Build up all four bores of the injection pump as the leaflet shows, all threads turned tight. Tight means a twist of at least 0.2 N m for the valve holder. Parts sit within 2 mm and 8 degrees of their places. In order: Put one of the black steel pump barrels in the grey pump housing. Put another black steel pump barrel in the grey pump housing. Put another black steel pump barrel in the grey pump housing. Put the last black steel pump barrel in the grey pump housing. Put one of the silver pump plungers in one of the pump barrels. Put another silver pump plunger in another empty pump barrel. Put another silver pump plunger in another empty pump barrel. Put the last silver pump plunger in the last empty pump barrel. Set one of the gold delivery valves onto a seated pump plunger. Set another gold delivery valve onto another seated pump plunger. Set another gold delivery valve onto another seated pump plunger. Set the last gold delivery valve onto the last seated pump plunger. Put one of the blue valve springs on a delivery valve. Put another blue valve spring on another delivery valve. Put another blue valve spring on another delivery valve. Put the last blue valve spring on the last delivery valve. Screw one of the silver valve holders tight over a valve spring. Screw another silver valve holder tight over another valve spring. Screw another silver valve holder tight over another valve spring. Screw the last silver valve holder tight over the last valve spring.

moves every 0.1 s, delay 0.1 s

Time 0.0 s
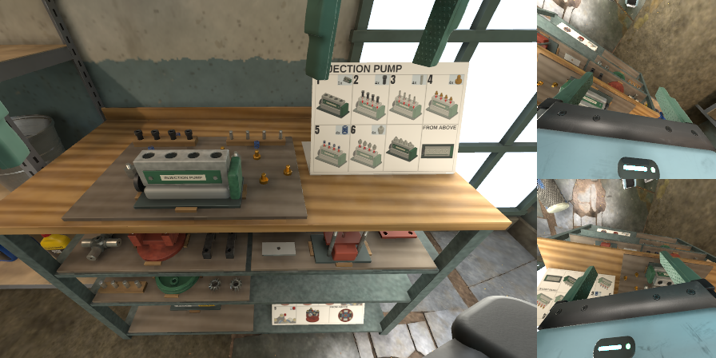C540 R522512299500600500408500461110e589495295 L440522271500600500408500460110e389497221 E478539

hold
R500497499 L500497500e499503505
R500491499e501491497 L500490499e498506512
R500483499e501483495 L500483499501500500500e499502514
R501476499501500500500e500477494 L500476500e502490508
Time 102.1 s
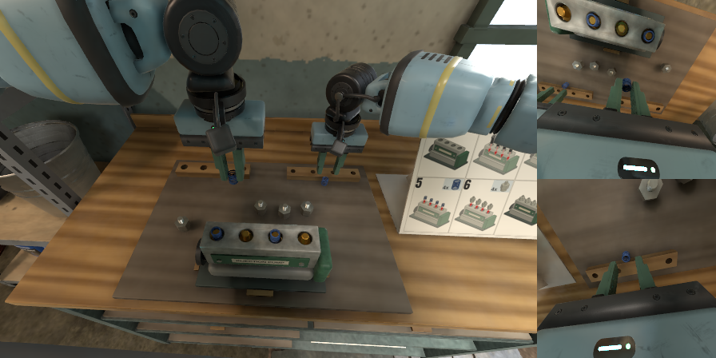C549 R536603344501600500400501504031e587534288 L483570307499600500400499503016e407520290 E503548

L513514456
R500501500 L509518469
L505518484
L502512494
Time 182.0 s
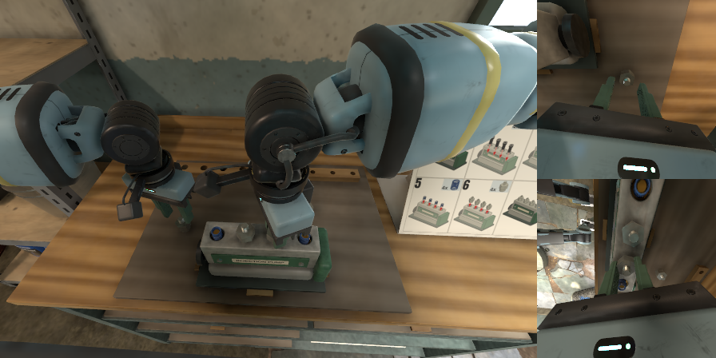C549 R501585291500600501475499597027e577517288 L449602310499600499404499526040e380534277 E503548

R500501500500556500500
R500501500499556500500
R500501500499555500500
R500501500499553500500
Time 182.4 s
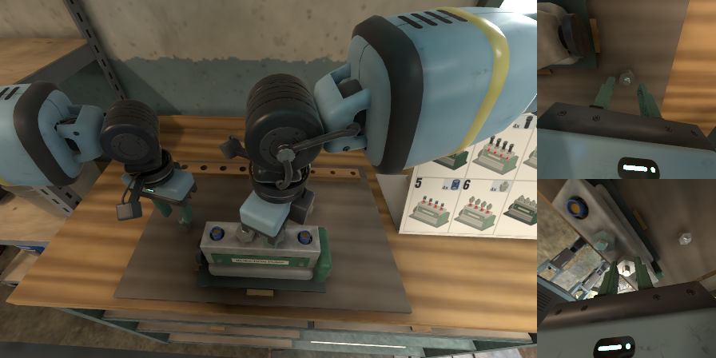C549 R501585291500600501555499584027e576512286 L449602310499600499404499526040e380534277 E503548

R500501500499543500500e495487495
R500501500499533500500
R500501500499528500500
R500501500500527500500
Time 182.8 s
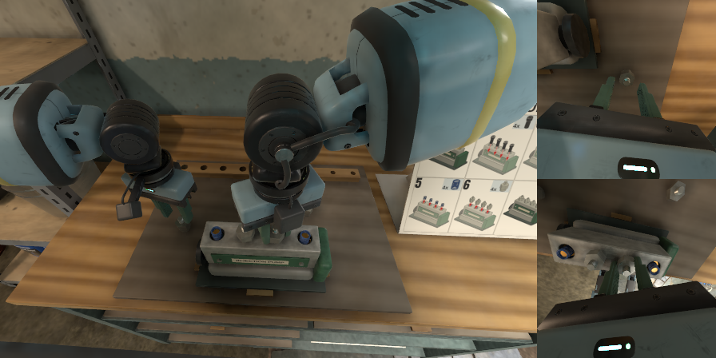C549 R501584291500600501594500533027e574507284 L449602310499600499404499526040e380534277 E503548

R500501500500524500500
R500501500500520500500
R500501500499512500500
hold
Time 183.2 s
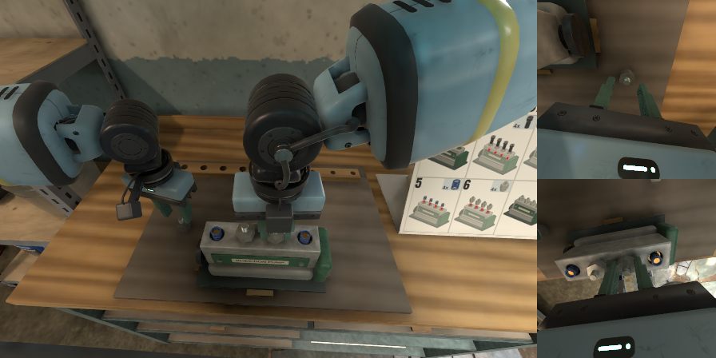C549 R501584291500600501600500500027e573504283 L449602310499600499404499526040e380534277 E503548

R500501500500503500500
hold
hold
R500501500500502500511 L500511500
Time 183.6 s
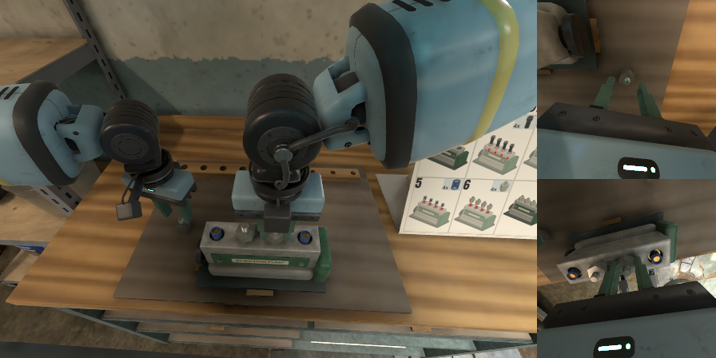C549 R501584291500600501600500497027e573504283 L449602310499600499404499526040e380534277 E503548

L500522501
L500523500
L500516500
L500509500501500500500
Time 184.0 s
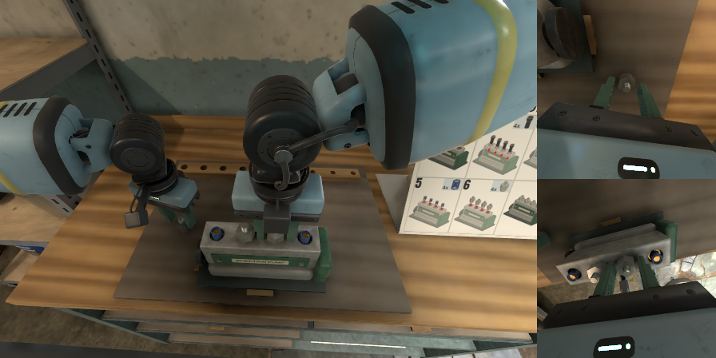C549 R501585291500600501600500495038e573504283 L449609310499600499404499526040e381538278 E503548

L500503500
hold
L500500500500500500460
L500500500
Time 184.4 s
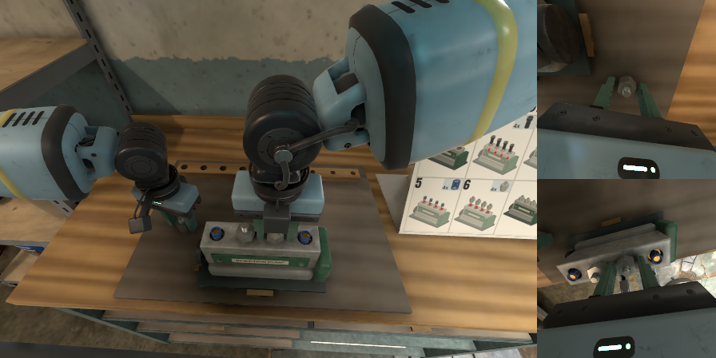C549 R501585291500600501600500495038e573504283 L449611310499600500404499526040e381539278 E503548

hold
hold
hold
hold
R500487500
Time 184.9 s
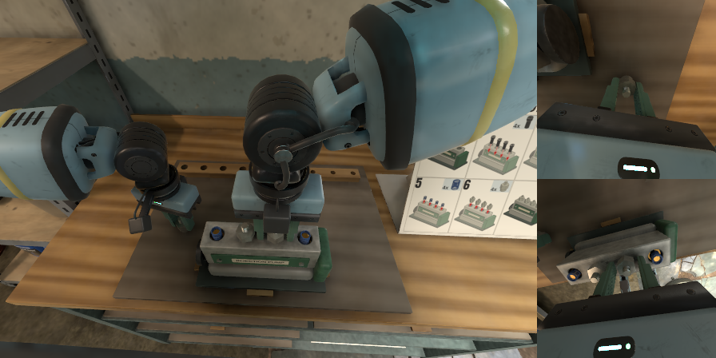C549 R501585291500600501600500495038e573504283 L449611310499600500404499526026e381539278 E503548

R501474501500498500503
R505467508500492500500
R509467514500482500500
R507479511500466500500
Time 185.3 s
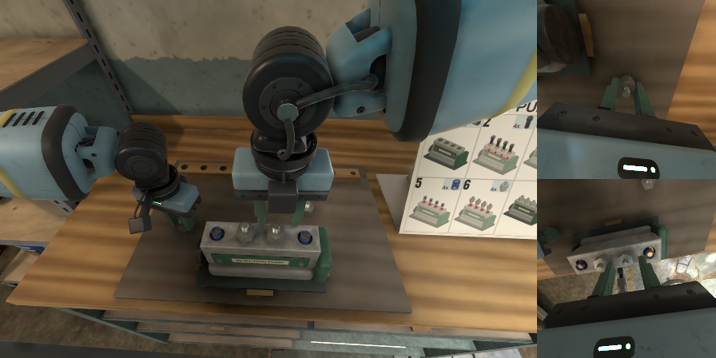C549 R503574293500600501600500504041e576502281 L449611310499600500404499526026e381539278 E503548

R503493504500452499500
R500500500500446499500e502514507
R499500500500445500500
R500500500500445500500
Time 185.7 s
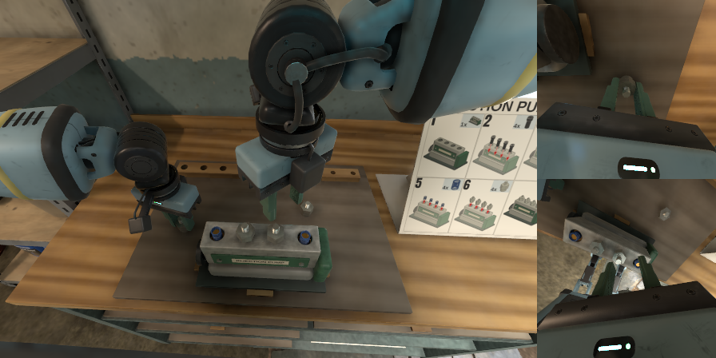C549 R504570295501600501574499568041e579506282 L449611310499600500404499526026e381539278 E503548

R500501500500444500500e502512505 L500498500500499500500
R500501500500444500500 L501489500500492500500e499491499
R501501503500447500500 L502477499500485500500
R511505516500460500500 L506467496500482500500
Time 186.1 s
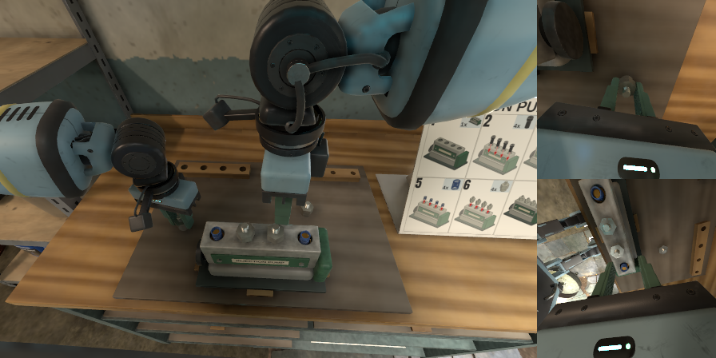C549 R504570295501600501490499600041e580513285 L449606310499600500401499515026e381536278 E503548

R521511531500473500500 L510462493500482500500
R524519536500480500500 L515461489500482500500
R523526535500481500500 L519463487500482500500e510479504
R520531532500481500500 L522466485500482500500e514477506
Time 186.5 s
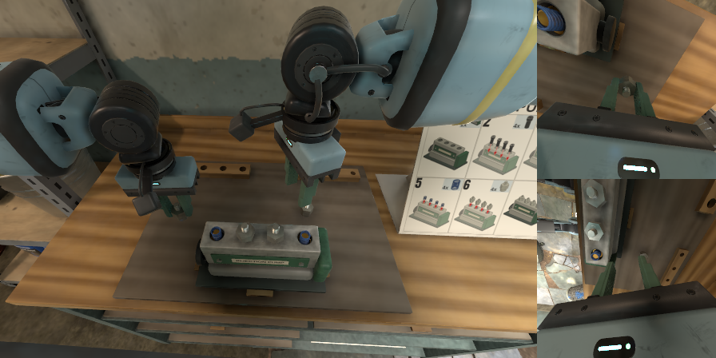C549 R513578309501600501457500590041e586522286 L455589305499600501401499487026e383528279 E503548

R518535528500481500500 L524468483499482500500e517478507
R516538523500481500500 L526471481499482500500e518478507
R513540518500481500500 L528474480500482500500
R507534511501481500500 L529481479500482500500
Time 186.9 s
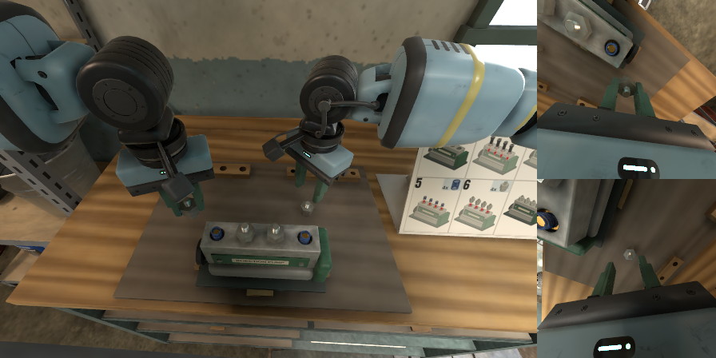C549 R520592319501600500436501576041e589530287 L465578299499600500407499464026e389521281 E503548

R503527504501482500500 L528490480500481499500
R501514502501489500500 L519501486500481499500
R500504501500496500500 L510510493500483499500
L503509497499490500500
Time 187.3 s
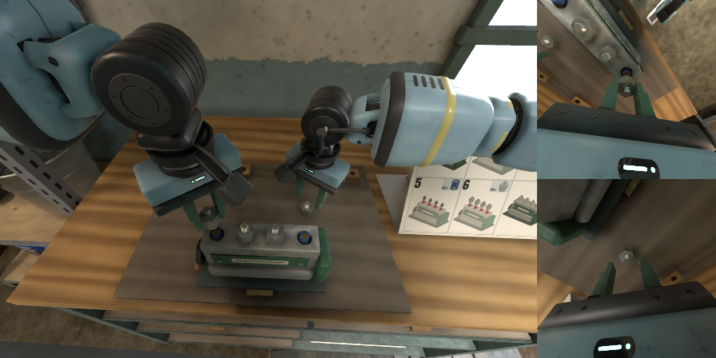C549 R521602322501600501421501561041e589537288 L476576291500600501422500438026e398515285 E503548

L500503499500496500500
L500500500
R500500499
hold
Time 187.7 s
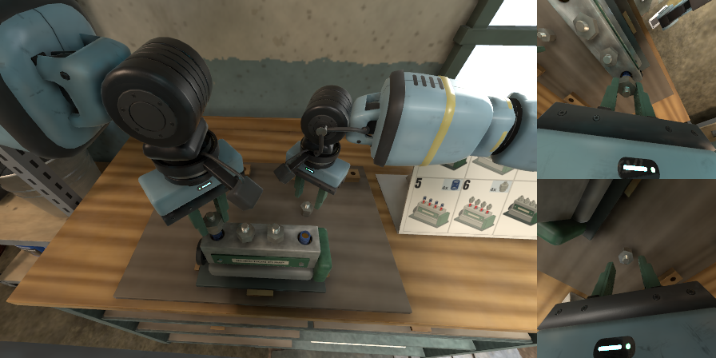C549 R521602321501600500421501561041e589537288 L476577291500600501424500435026e399515285 E503548

L500502501
L500505500
L500506500
L500506500
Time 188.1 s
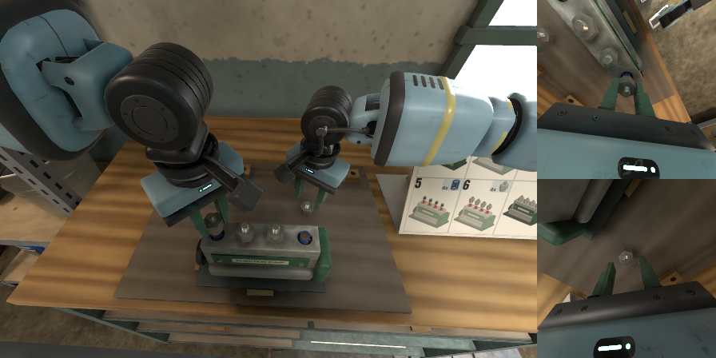C549 R521602321501600500421501561041e589537288 L476579291500600501424500435026e399516285 E503548

L500507500
L500507500
L500504500
hold
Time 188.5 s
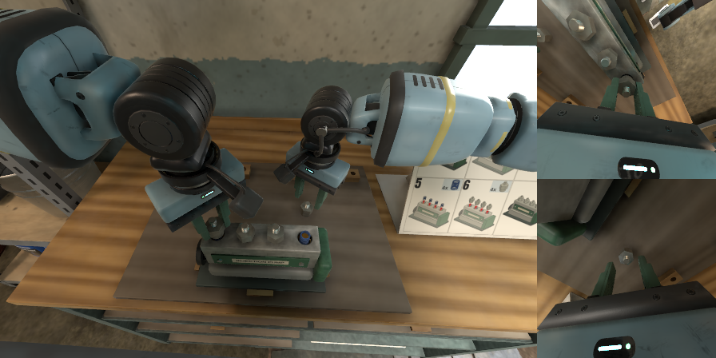C549 R521602321501600500421501561041e589537288 L476582291499600501424500435026e399518286 E503548

hold
L500501499
L500503499
L500504500
L500505500
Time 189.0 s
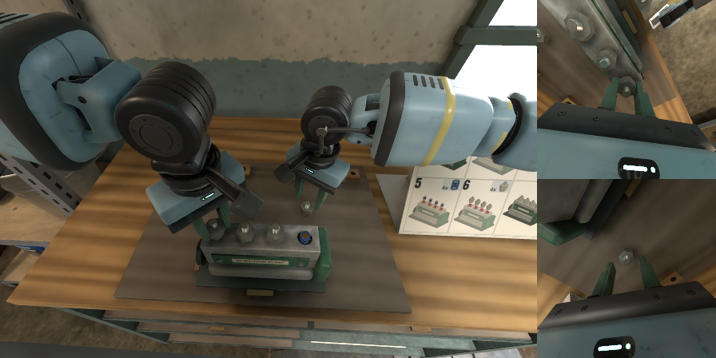C549 R521602321501600500421501561041e589537288 L476583291499600501424500435026e399518286 E503548

hold
hold
L500502499499524500500e499501500
Re500497500 L500502499499547500500
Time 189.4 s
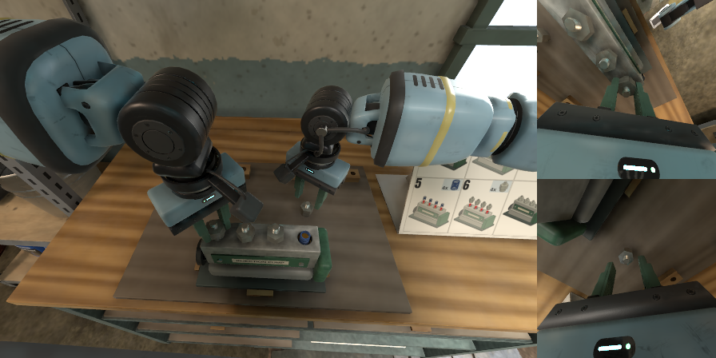C549 R521602321501600500421501561041e589537288 L476583291500600501424500435026e399519287 E503548

L500502499500555500500
L500502499500556500500
L500502499500557500500e500508502
L500501499500557500500
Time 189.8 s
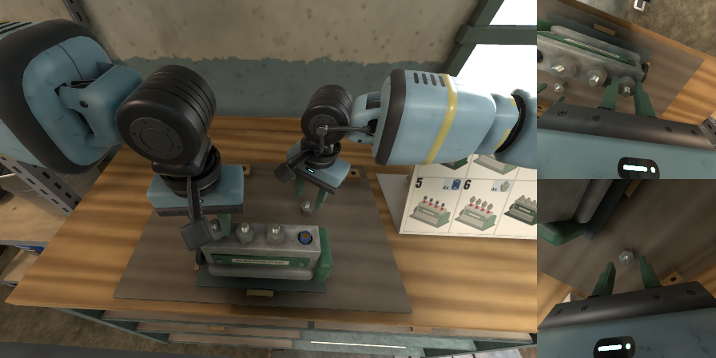C549 R521601321501600500421501561041e589536288 L476583291500600501400500504026e399521287 E503548

L500501499500556500500
L500501499501556500500
L500501499501557500500e501508502
L500501499501557500500
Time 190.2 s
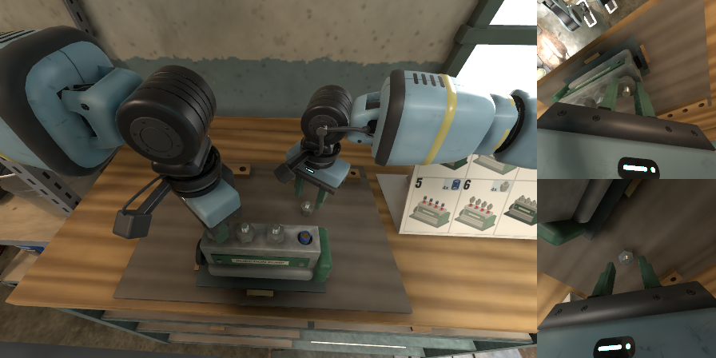C549 R521602321501600500421501561041e589536288 L476583291500600500444500583026e398526288 E503548

L500501499501557501500e501505502
L500501499501557501500
L500501499500556500500e501505501
L500501499500556500500
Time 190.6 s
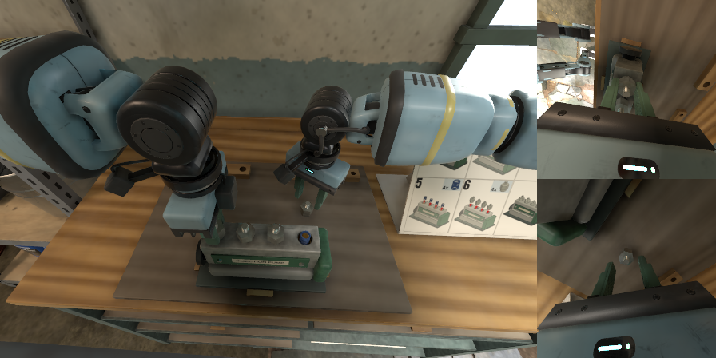C549 R521602321501600500421501561041e589536288 L476583291500600500514500599026e398528288 E503548

L500501499501557500500
L500501499501557500500e500506501
L500501499501557500500
L500501499501556500500
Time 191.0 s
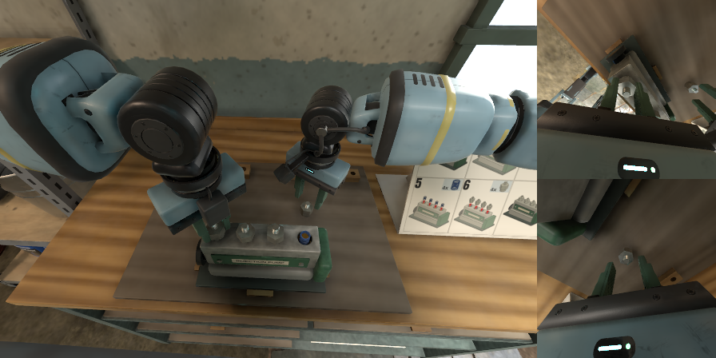C549 R521602321501600500421501561041e589536288 L476583291499600500583500556026e398530289 E503548

L500501499501557500500e502506501
L500501499500557500500
L500501499500557500500
L500501499501556500500e500503500
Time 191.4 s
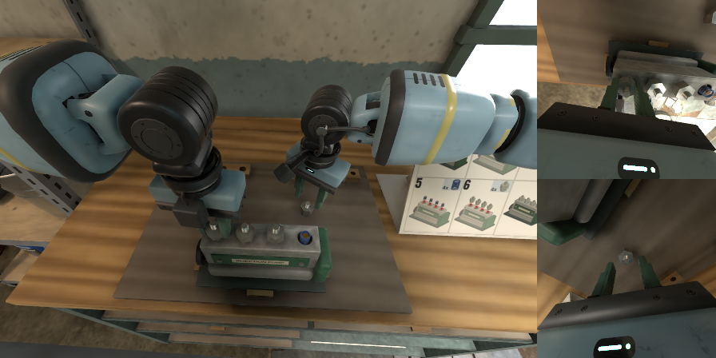C549 R521601321501600500421501561041e589536288 L476583291499600500597501476026e398533289 E503548

L500501499501556500500
L500501499500555500500
L500501499500549500500
L500501499500539500511
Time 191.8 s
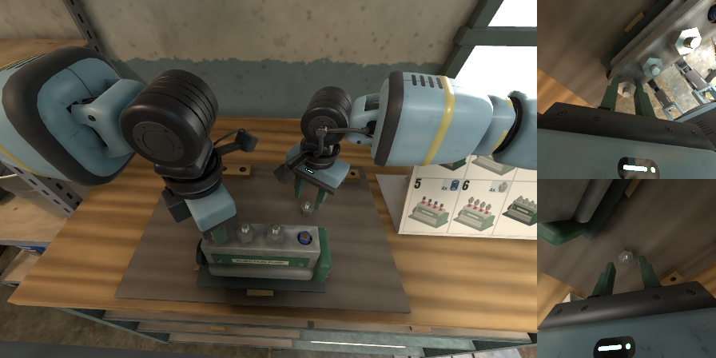C549 R521602321501600500421501561041e589536288 L476584291500600500548501412026e399536290 E503548

L500501499500523500500
L500501499
hold
hold
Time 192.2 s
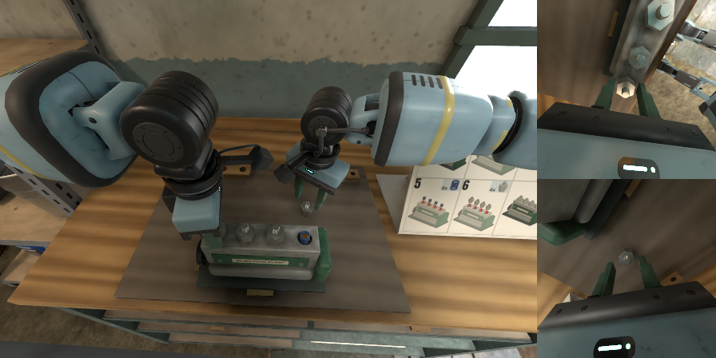C549 R521602321501600500421501561041e589536288 L476584291500600500513500401037e399538290 E503548

hold
L500500500500477500500e501495500
L500500500500454500500
L500499500500445500500e498492499
L500499501500445500500
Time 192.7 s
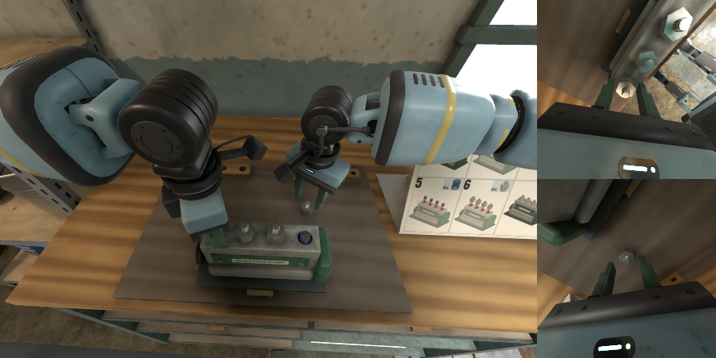C549 R521601321501600500421501561041e589536288 L476584291500600500545500411037e399536290 E503548

L500500501500444500500
L500500501500444500500e499493499
L500499500500444500500
L500500500499444500500
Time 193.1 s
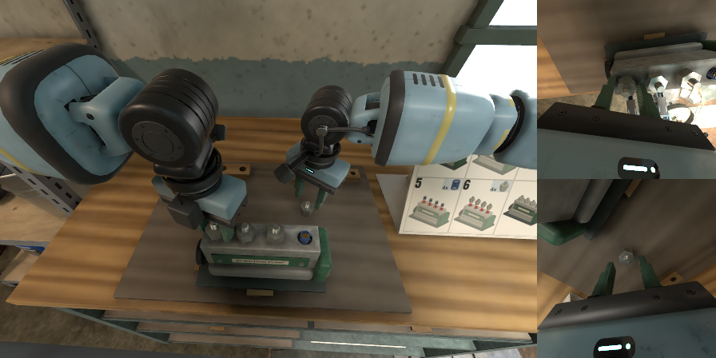C549 R521602321501600500421501561041e589536288 L476584291499600501596501473037e399533290 E503548

L500501500499444499500e499496499
L500500500500445500500
L499500499500445500500
L500499500500444500500e501493499
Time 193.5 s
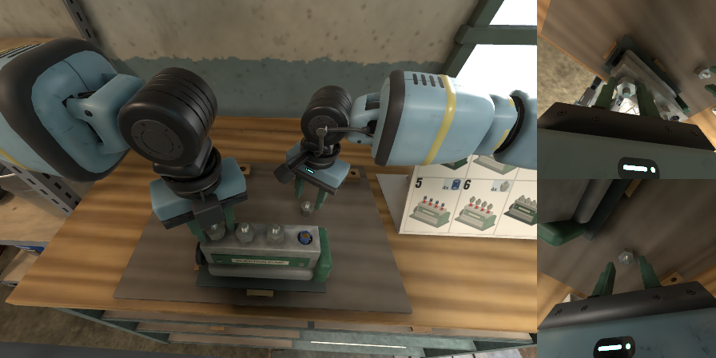C549 R521602321501600500421501561041e589536288 L476583291499600500585500553037e398530289 E503548

L500500500500444500500
L500500500500444500500e500493499
L500500500499444499500
L500500500499445499500e500491497
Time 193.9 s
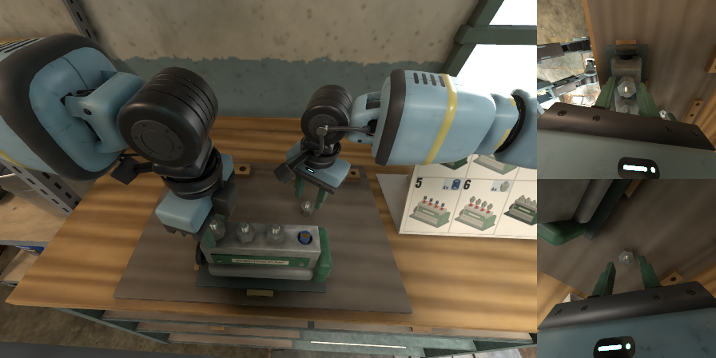C549 R521601321501600500421501561041e589536288 L476583291499600501517499599037e398528289 E503548

L500500500500445500500
L500500500500444500500
L500501500499444500500e501495499
L500500500499444500500
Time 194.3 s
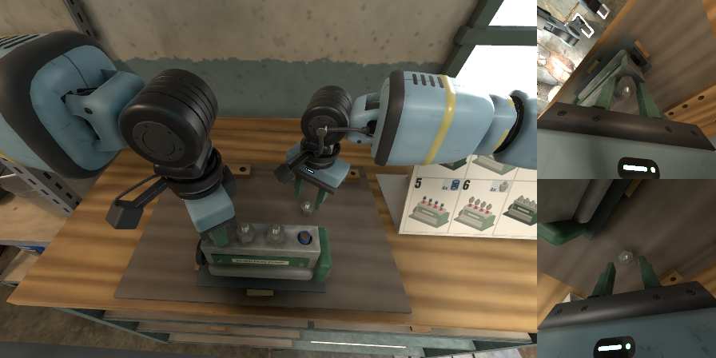C549 R521602321501600500421501561041e589536288 L476584291500600501439499579037e398525288 E503548

L500499500500444500500e501491498
L500499500500444500500
L500500500500445500500e502491498
L500501500500446500500
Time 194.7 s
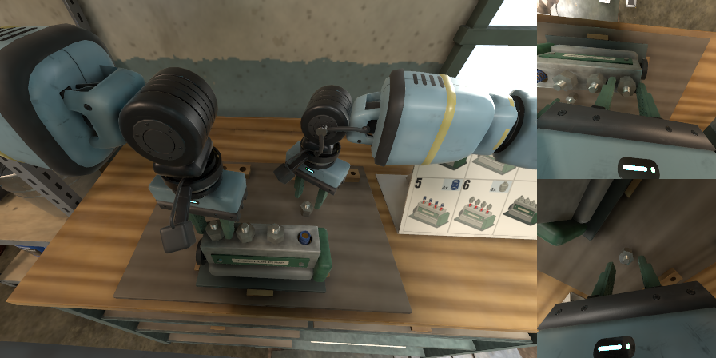C549 R521602321501600501421501561041e589536288 L476584291499600501400499507037e399522287 E503548

L501500500500451499500
L500500500500459499500e501494498
L500500500500475500500
hold
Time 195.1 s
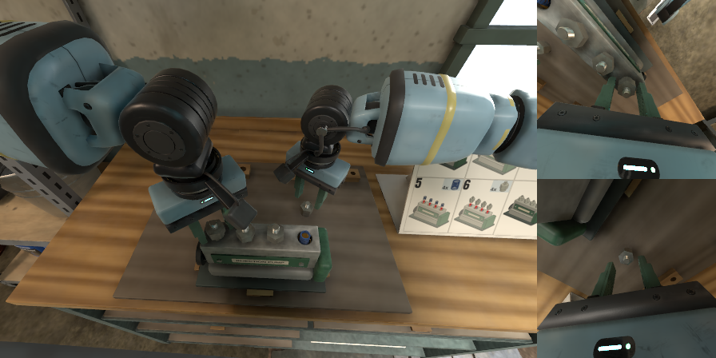C549 R521602321501600500421501561041e589536288 L476584291500600501421500439037e399519287 E503548

hold
L500500500500500500462
hold
hold
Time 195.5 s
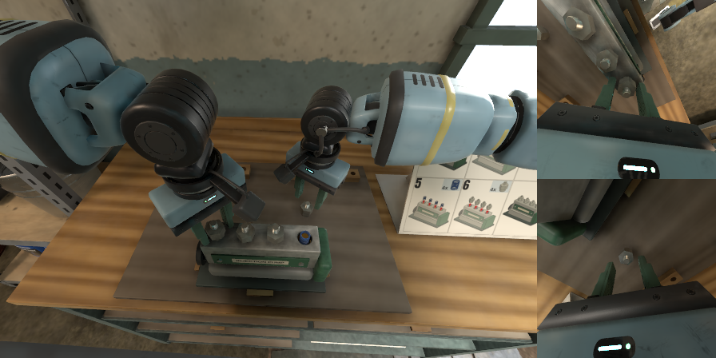C549 R521602321501600500421501561041e589536288 L476584291499600501426500433029e399518287 E503548

hold
L500500500500504500500
L500500500500524500500
L500500500500544500500e498505501
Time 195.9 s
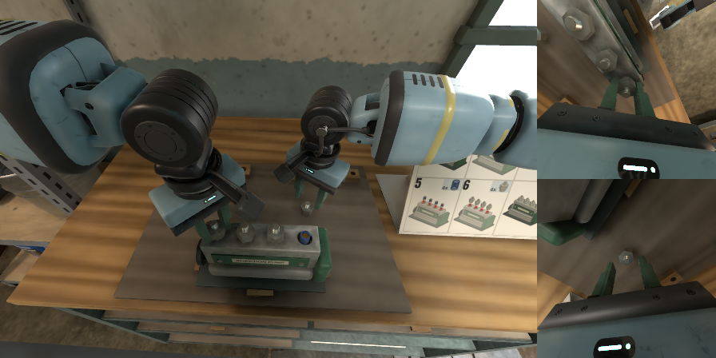C549 R521602321501600500421501561041e589536288 L476584291499600501425500434026e399518287 E503548

L500500501500553500500
L500500501500555500500
L500500501500556500500e499509502
L500500501500556500500
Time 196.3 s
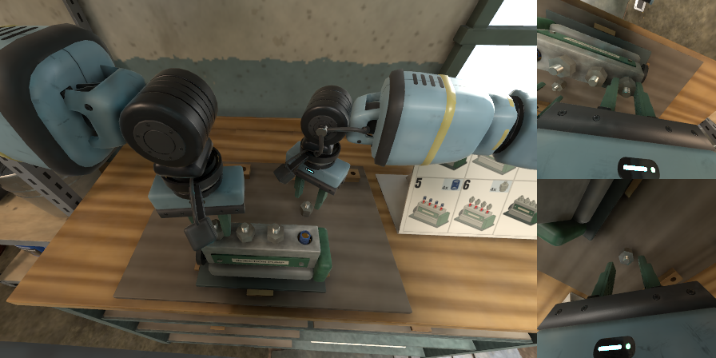C549 R521602321501600500421501561041e589536288 L476584291499600500400499502026e399522287 E503548

L500500501501556500500e499506501
L500500501501556500500
L501500500501555500500
L501500500501555500500e500507502
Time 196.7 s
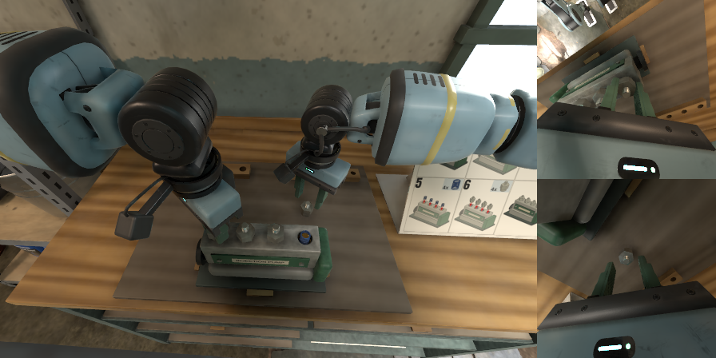C549 R521601321501600500421501561041e589536288 L476584291499600500435500576026e398525288 E503548

L501500500501556500500
L501500500501556500500e499505501
L501500500501556500500
L501500500501556500500
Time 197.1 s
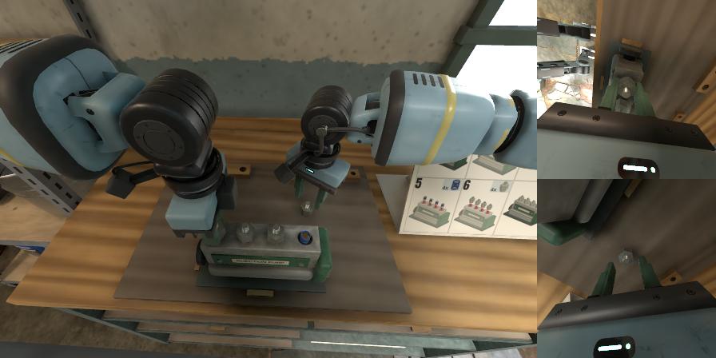C549 R521602321501600500421501561041e589536288 L476584291499600500512500599026e399528289 E503548

L501500500501556500500e499505501
L501500500501556499500
L501500499501556499500
L501500499501556500500e500505501
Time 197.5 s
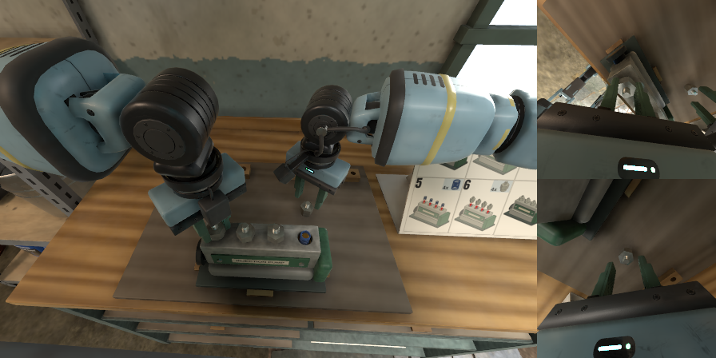C549 R521601321501600500421501561041e589536288 L476584291499600500582501558026e398531289 E503548

L500500499500556500500
L500500499500556500500e498503500
L500500499500556500500
L500500499500556500500
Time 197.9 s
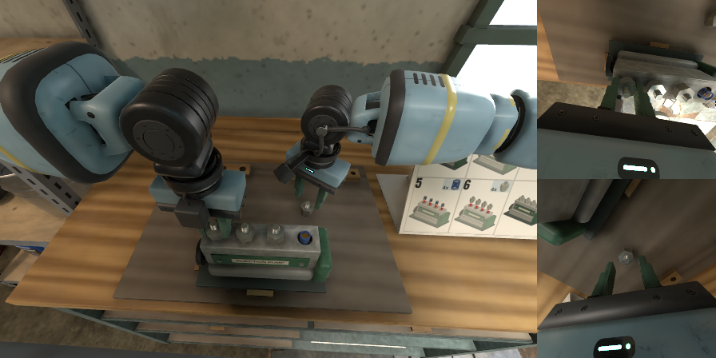C549 R521601321501600500421501561041e589536288 L476584291499600500598501478026e399533289 E503548

L500500499500556500500
L500500499500554500500e498502500
L500500499501548500500
L500500499501539500511
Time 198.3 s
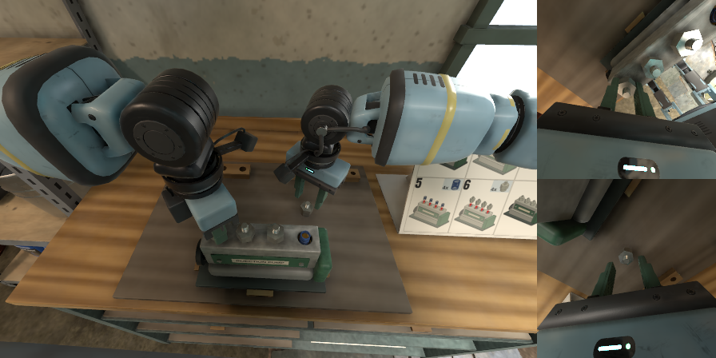C549 R521601321501600500421501561041e589536288 L476584291499600500550501413026e399535290 E503548

L499500500500523500500
hold
L500500500
hold
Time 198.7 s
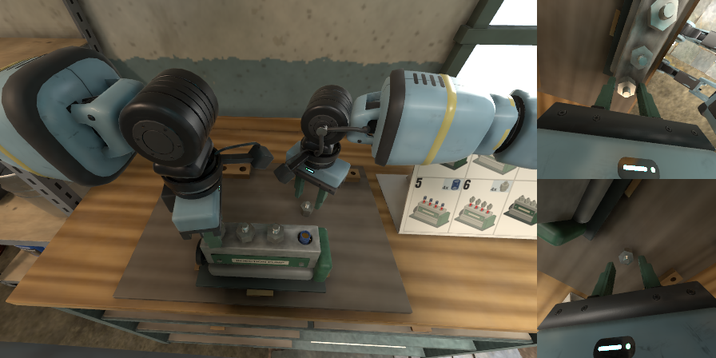C549 R521601321501600500421501561041e589536288 L476584291499600500515500401037e399536290 E503548

hold
hold
L500500500500477500500
L500500500500454500500
L500500500500445499500e499492498
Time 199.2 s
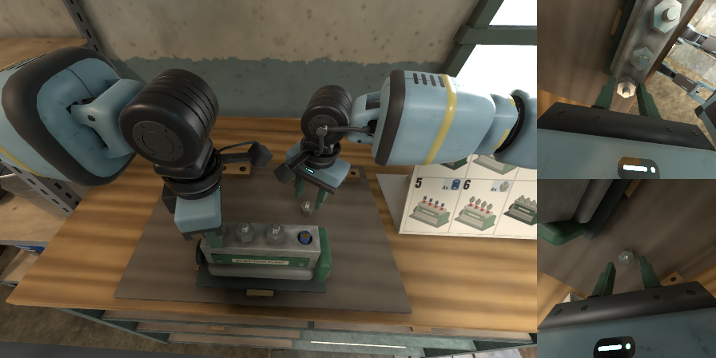C549 R521601321501600500421501561041e589536288 L476584291499600500528501404037e399536290 E503548

L500500500500444499500
L500500500500444500500
L500501500499444500500
L500499500500444500500e499492499
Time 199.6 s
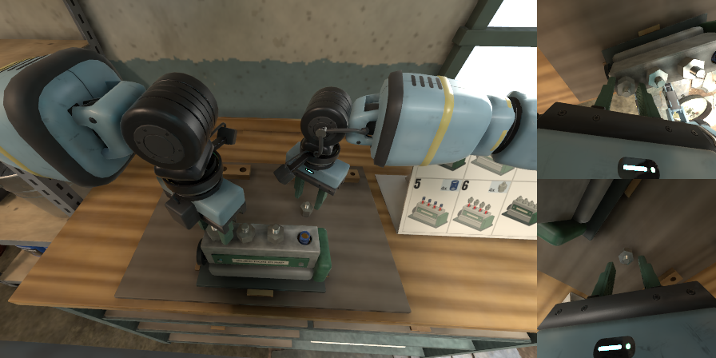C549 R521602322501600500421501561041e589536288 L476585291500600501590501456037e399535290 E503548

L500500500500444500500
L500500500500444500500
L500500500499445500500e499493499
L500500500499445500500
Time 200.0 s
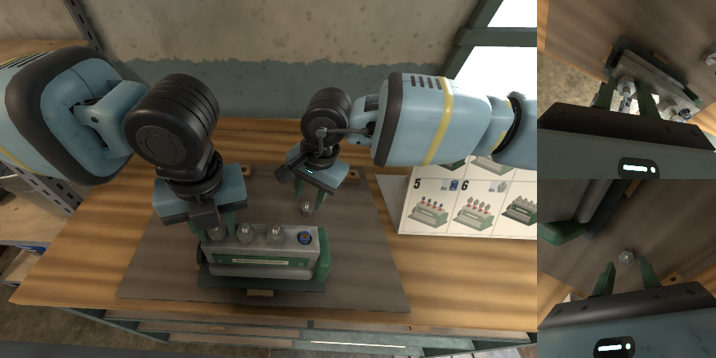C549 R521603322501600500421501561041e589536288 L476585291499600501593500537037e399533290 E503548

L500500500500444500500
L500500500500444500500e499493499
L500500500500444500500
L500499500500444500500
